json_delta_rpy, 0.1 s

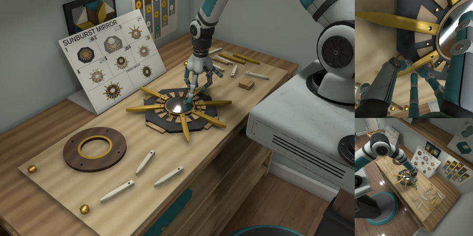R 588 -135 52, 2 -1 -100, 99 12 2, 26, tips 0 -19 148, 113 -36 129, 12 18 148, -12 18 148, -113 -37 129. Base. Camera -91 704 743, 54 -57 -62, -72 -69 1

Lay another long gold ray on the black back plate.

{"arm": {"position": {"x": 0.9, "y": -0.9, "z": 13.0}, "rotation": {"roll": 0.2, "pitch": 0.1, "yaw": 0.0}, "grip": 0.19, "middle": {"middle_x": -0.5, "middle_y": -1.7, "middle_z": -0.7}, "ring": {"ring_x": 0.5, "ring_y": -2.2, "ring_z": -0.7}}}
